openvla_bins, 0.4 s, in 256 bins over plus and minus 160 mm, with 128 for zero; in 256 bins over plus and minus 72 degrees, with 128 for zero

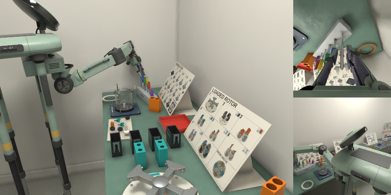R -43 -184 1738, 40 91 14, 46 -33 82, 25. Base. Camera 624, -3 -93 -36

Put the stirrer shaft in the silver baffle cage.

128 128 128 128 128 128 0 128 128 128
